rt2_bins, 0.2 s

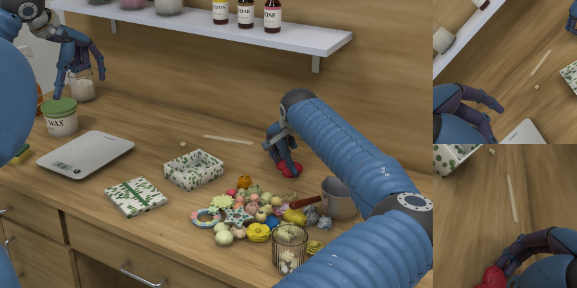R 986 80 18, 21 -12 -97, 51 86 1, 59, tips 15 4 143, 24 79 142, 6 77 142, -9 33 61. L 687 458 264, 0 0 -100, -100 0 0, 84, tips 15 27 139, 15 -111 142, 6 -34 81, -8 -31 71. Camera -115 -473 743, 72 50 -47, 56 -83 -3

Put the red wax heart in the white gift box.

0 124 129 128 128 128 100 158 128 128 128 128 128 128 128 128 128 128 128 128 128 128 128 128 128 128 69 128 128 128 128 128 128 128 128 128 128 128 128
